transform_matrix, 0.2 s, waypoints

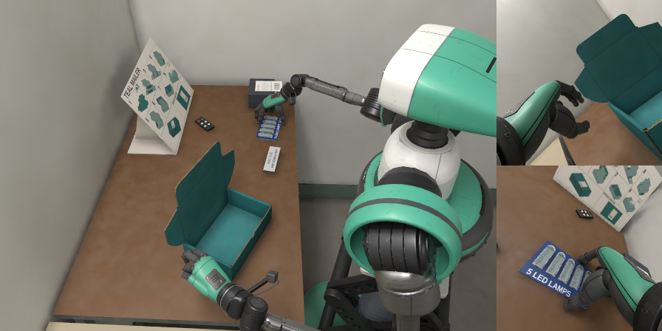R 534 -519 15, 0 2 -100, 98 19 1, 87, tips 15 -5 125, 23 96 127, 6 99 125, -10 40 66, -22 39 59. L 450 250 138, 67 -25 -69, -66 23 -72, 39, tips 15 -20 124, 24 -74 125, 7 -74 126, -10 -40 66, -21 -39 60. Base. Camera 107 677 1028, 29 -65 -71, -92 -39 -2
right matrix: -0.193 0.981 0.004 0.534 0.981 0.193 0.019 -0.519 0.018 0.007 -1.000 0.015; gripper: 0.087; thumb: 0.015 -0.005 0.125; index: 0.023 0.096 0.127; middle: 0.006 0.099 0.125; ring: -0.010 0.040 0.066; little: -0.022 0.039 0.059
left matrix: -0.339 -0.657 0.673 0.450 -0.941 0.226 -0.252 0.250 0.014 -0.719 -0.695 0.138; gripper: 0.039; thumb: 0.015 -0.020 0.124; index: 0.024 -0.074 0.125; middle: 0.007 -0.074 0.126; ring: -0.010 -0.040 0.066; little: -0.021 -0.039 0.060
base: 0.000 0.000 0.000

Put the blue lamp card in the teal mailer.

right matrix: -0.107 0.994 0.005 0.521 0.994 0.107 0.019 -0.523 0.018 0.007 -1.000 0.014; gripper: 0.067; thumb: 0.016 0.019 0.127; index: 0.023 0.093 0.128; middle: 0.006 0.087 0.125; ring: -0.010 0.040 0.064; little: -0.021 0.039 0.057
left matrix: -0.339 -0.657 0.674 0.450 -0.941 0.226 -0.252 0.250 0.013 -0.719 -0.695 0.138
